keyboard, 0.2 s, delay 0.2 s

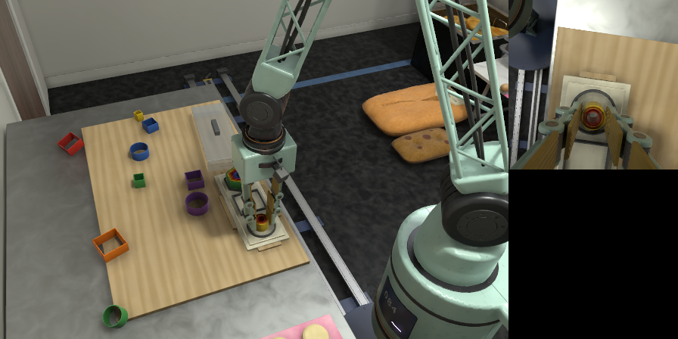R 26 861 754, 0 100 0, -93 0 -36, 35. Base. Camera 925, 1 68 73, 100 -1 0

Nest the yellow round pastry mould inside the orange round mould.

> z10
